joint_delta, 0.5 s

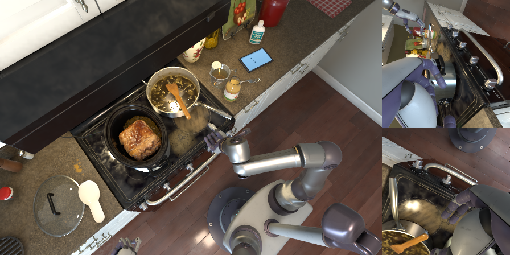R joints -50 21 99 -44 64 -102, 499 -45 230, 91 -18 -37, -35 12 -93, 56, tips 17 15 136, 26 87 138, 6 88 138, -15 88 134. L joints 42 14 56 38 95 -141, 411 535 206, 64 4 -76, -6 100 0, 25, tips 17 -19 117, 26 -84 117, 5 -37 98, -11 -31 88. Camera 303 252 1173, 27 -24 -93, -69 -73 -1

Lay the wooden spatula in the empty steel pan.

R473481492514537499499t500500500i500500500m500500500r500500500 L500500501500499500501t500500500i500500500m500500500r500500500
